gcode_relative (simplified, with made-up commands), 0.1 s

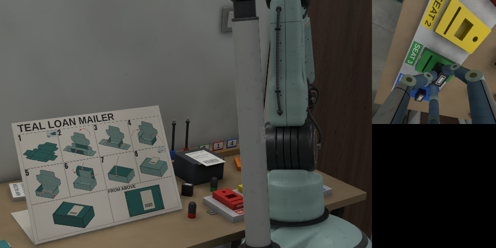R 127 -263 78, 12 -5 -99, 97 -22 13, 18, tips 0 -2 145, 21 12 146, -21 12 145. Base. Camera -690 1094 702, 64 -71 -30, -73 -68 5

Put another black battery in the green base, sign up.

G91 G1 X0.4 Y0.1 Z-2.5 A0.0 B0.0 C0.0 S3.3
